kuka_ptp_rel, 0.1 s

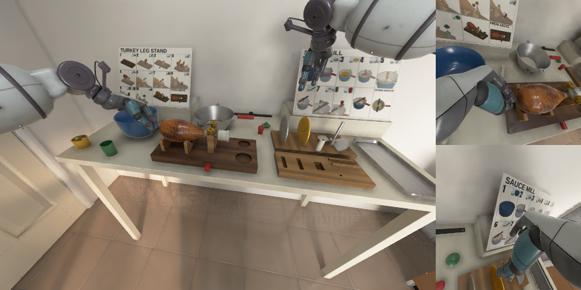R joints 147 45 -94 82 65 -99 81, 889 -369 242, -1 -1 -100, 64 -77 0, 59, tips 21 4 153, 21 112 155, 9 54 93. L joints 130 64 -88 96 114 -62 41, 766 258 107, -35 -61 -71, -93 12 35, 0, tips 21 -54 152, 34 -64 154, 9 -64 153. Torso joints 279. Base. Head 0 36. Camera 265 0 392, 80 0 -59, 0 -100 0

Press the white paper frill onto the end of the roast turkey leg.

R: GRIP(58.6)
L: PTP_REL {A1 -0.04, A2 -0.14, A3 0.03, A4 -0.02, A5 -0.08, A6 0.06, A7 0.12}
